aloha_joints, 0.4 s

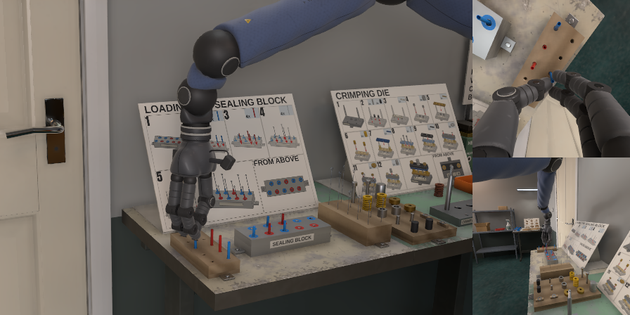R joints 112 3 -123 78 -58 31 79, 857 118 68, -3 8 -100, 2 100 8, 0, tips 0 -9 177, 15 11 178, -15 6 178. Torso joints 569. Base. Camera 167 1181 559, 47 -84 -26, -87 -50 3
[1.963, 0.054, -2.148, 1.365, -1.019, 0.535, 1.372, 0.00, 0.000, -0.009, 0.177, 0.015, 0.011, 0.178, -0.015, 0.006, 0.178, 0.569, 0.000, 0.000, 0.000]

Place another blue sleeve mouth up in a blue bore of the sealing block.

[2.044, 0.101, -2.133, 1.423, -1.049, 0.581, 1.370, 0.00, 0.000, -0.007, 0.176, 0.015, 0.008, 0.177, -0.015, 0.005, 0.177, 0.568, 0.000, 0.000, 0.000]
